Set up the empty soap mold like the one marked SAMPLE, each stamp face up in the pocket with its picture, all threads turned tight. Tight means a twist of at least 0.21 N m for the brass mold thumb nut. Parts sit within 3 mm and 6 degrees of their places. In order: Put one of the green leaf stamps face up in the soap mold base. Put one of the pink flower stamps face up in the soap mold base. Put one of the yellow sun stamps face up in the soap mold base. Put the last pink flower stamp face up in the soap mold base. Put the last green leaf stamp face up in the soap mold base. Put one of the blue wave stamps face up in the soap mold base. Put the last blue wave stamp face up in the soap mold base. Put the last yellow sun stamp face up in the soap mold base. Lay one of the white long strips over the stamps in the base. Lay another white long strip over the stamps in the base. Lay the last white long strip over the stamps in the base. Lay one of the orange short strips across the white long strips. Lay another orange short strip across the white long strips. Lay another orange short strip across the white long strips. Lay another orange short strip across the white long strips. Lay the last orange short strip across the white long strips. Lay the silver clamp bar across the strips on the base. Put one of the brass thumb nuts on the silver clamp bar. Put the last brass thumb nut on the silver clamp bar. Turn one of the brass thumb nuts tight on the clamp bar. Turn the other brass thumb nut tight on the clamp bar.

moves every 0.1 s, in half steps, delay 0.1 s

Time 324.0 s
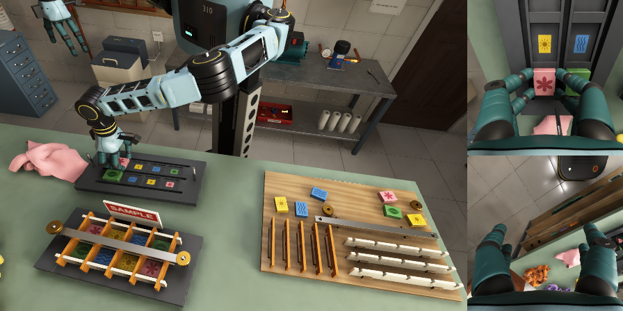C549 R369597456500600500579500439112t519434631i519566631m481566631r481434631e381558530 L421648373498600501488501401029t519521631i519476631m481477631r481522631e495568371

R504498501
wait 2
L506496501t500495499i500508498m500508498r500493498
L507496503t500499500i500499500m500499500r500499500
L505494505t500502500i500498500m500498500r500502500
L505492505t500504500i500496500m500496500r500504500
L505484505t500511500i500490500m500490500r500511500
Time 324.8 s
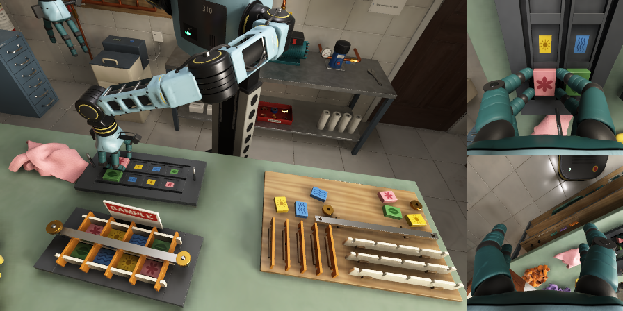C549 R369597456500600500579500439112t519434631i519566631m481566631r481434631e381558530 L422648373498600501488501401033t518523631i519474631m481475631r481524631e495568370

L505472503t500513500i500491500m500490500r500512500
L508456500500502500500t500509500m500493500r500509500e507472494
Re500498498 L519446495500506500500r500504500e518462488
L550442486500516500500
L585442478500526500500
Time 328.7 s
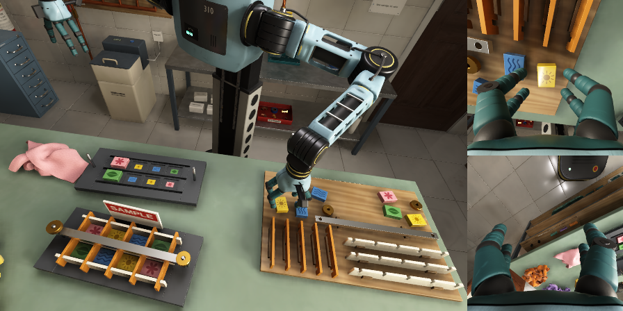C549 R370597456500600500579500439112t519434631i519566631m481566631r481434631e381558530 L547644341500600500400500494053t518535631i519465631m481465631r481535631e597572397

hold
L500498502
L501508504t500495500i500505500m500505500r500495500
L499524504
L497534505500498500500t500495500i500505500m500505500r500495500
L499534502t500495500i500505500m500505500r500495500
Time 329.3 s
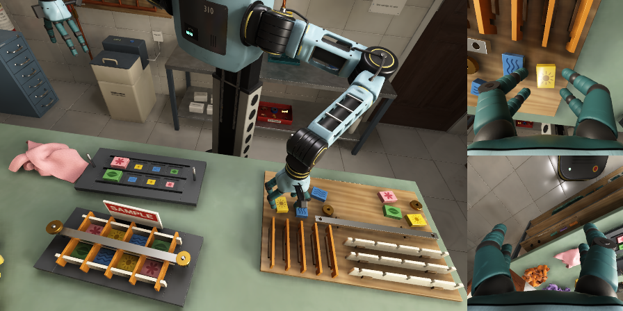C549 R370597456500600500579500439112t519434631i519566631m481566631r481434631e381558530 L547646341500600500400500494047t518531631i519468631m481468631r481532631e597572397

L500526502t500495500i500505500m500505500r500495500
L500514502t500495500i500505500m500505500r500495500
Lt500495500i500505500m500505500r500495500
Lt500495500i500505500m500505500r500495500
Lt500495500i500505500m500505500r500495500
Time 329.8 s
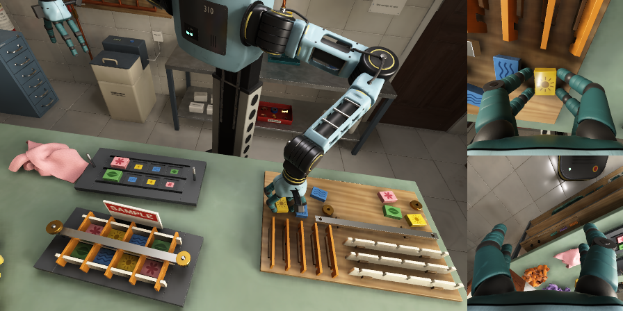C549 R370597456500600500579500439112t519434631i519566631m481566631r481434631e381558530 L547651341500600500400500493033t518524631i519475631m481475631r481525631e596571395

Lt500499500i500501500m500501500r500499500
L500486502t500496499i500507498m500507498r500493498
L497464503t500492497i500514496m500514496r500487496
L479440507500492500500t500489496i500518494m500518494r500483494
L452420515500482500500
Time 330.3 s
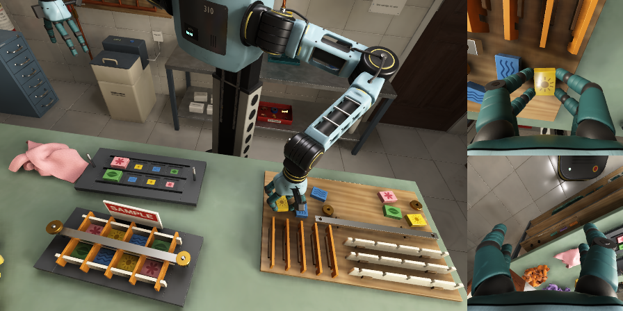C549 R370597456500600500579500439112t519434631i519566631m481566631r481434631e381558530 L546648342500600500400500493029t518522631i519477631m481477631r481523631e596571395

L417414523500470500500
L383418534500458498500
L357430539500450498500r500485495
L342442545500444500500
L334456547500442500500
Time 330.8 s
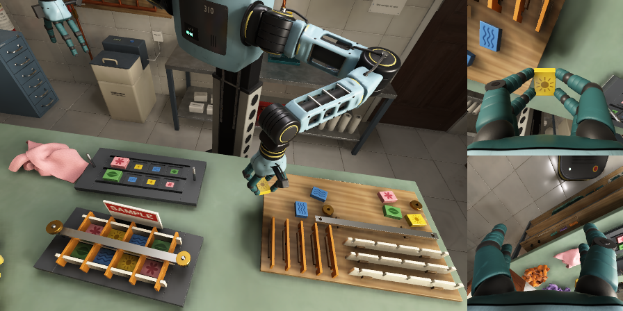C549 R370597456500600500579500439112t519434631i519566631m481566631r481434631e381557530 L527632347501600499405500470028t518522630i519477631m481477631r481522631e593569389

L333466549500440502500
L331474550500438502500e369448395
L329482550500438502500
L327488551500438502500
L327496551500438502500
